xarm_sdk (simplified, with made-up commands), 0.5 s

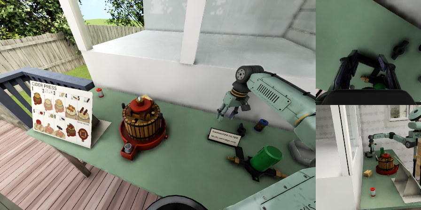R 777 -143 906, 0 1 -100, 44 -90 -1, 56. Base. Head 22 40. Camera 235 32 1354, 71 29 -64, 38 -93 0
arm.set_servo_cartesian([776.7, -143.5, 905.8, -179.6, 0.0, 26.2])
arm.set_gripper_position(398)
base.move(0.0, 0.0, 0.0)
head.move(22.0, 39.9)

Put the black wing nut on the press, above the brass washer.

arm.set_servo_cartesian([814.6, -240.0, 868.1, -180.0, -0.1, 4.7])
base.move(0.0, 0.2, 0.0)
head.move(21.9, 39.9)
